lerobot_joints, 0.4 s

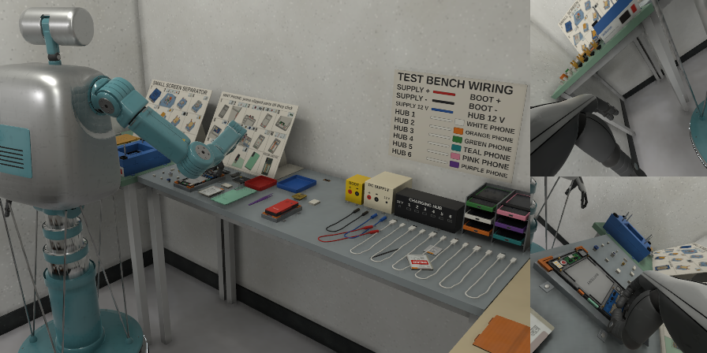R joints 27 43 -14 86 80 -82 -68, 464 -314 815, 1 3 -100, 26 96 3, 0, tips 18 37 106, 19 56 108, 6 44 75. L joints -66 -9 23 128 60 -29 -56, 79 306 720, 0 0 -100, -100 -1 0, 96, tips 15 12 123, 21 -106 124, 4 -106 125. Torso joints 296. Base. Camera -1157 -1361 1543, 83 42 -36, 45 -89 -1
{"right_j1.pos": 27.5, "right_j2.pos": 42.6, "right_j3.pos": -13.8, "right_j4.pos": 85.9, "right_j5.pos": 80.4, "right_j6.pos": -81.9, "right_j7.pos": -67.9, "right_grip.pos": 0, "right_thumb_x.pos": 17.7, "right_thumb_y.pos": 37.3, "right_thumb_z.pos": 106.0, "right_index_x.pos": 18.6, "right_index_y.pos": 56.2, "right_index_z.pos": 107.7, "right_middle_x.pos": 6.1, "right_middle_y.pos": 43.7, "right_middle_z.pos": 74.5, "left_j1.pos": -66.2, "left_j2.pos": -9.3, "left_j3.pos": 23.3, "left_j4.pos": 128.4, "left_j5.pos": 59.6, "left_j6.pos": -29.0, "left_j7.pos": -55.7, "left_grip.pos": 100, "left_thumb_x.pos": 15.2, "left_thumb_y.pos": 12.0, "left_thumb_z.pos": 123.1, "left_index_x.pos": 21.2, "left_index_y.pos": -105.7, "left_index_z.pos": 124.2, "left_middle_x.pos": 4.1, "left_middle_y.pos": -106.2, "left_middle_z.pos": 125.3, "t1.pos": 296.1, "forward.pos": 0.0, "left.pos": 0.0, "turn_left.pos": 0.0}

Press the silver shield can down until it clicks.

{"right_j1.pos": 28.2, "right_j2.pos": 43.7, "right_j3.pos": -13.3, "right_j4.pos": 88.4, "right_j5.pos": 81.0, "right_j6.pos": -83.6, "right_j7.pos": -65.3, "right_grip.pos": 2, "right_thumb_x.pos": 17.7, "right_thumb_y.pos": 35.2, "right_thumb_z.pos": 107.7, "right_index_x.pos": 17.5, "right_index_y.pos": 60.2, "right_index_z.pos": 110.1, "right_middle_x.pos": 6.0, "right_middle_y.pos": 43.1, "right_middle_z.pos": 74.7, "left_j1.pos": -66.3, "left_j2.pos": -9.4, "left_j3.pos": 23.3, "left_j4.pos": 128.5, "left_j5.pos": 59.6, "left_j6.pos": -29.0, "left_j7.pos": -55.7, "left_grip.pos": 100, "left_thumb_x.pos": 15.1, "left_thumb_y.pos": 12.0, "left_thumb_z.pos": 123.1, "left_index_x.pos": 21.2, "left_index_y.pos": -105.7, "left_index_z.pos": 124.2, "left_middle_x.pos": 4.1, "left_middle_y.pos": -106.2, "left_middle_z.pos": 125.3, "t1.pos": 296.0, "forward.pos": 0.1, "left.pos": 0.0, "turn_left.pos": 0.0}
